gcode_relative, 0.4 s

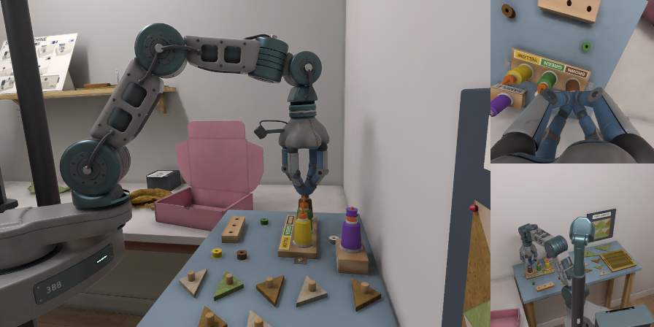R 559 344 96, 2 2 -100, 31 95 2, 0, tips 0 -7 157, 9 0 157, 0 10 158, -8 0 157. Base. Camera 715 -367 301, -38 90 -20, 92 38 -5

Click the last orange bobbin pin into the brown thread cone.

G91 G1 X0.9 Y-0.1 Z-4.2
M100 (thumb) 0.0 -18.0 11.4
M100 (index) 24.5 -1.0 18.6
M100 (middle) 0.0 26.6 19.0
M100 (ring) -24.5 0.0 19.0
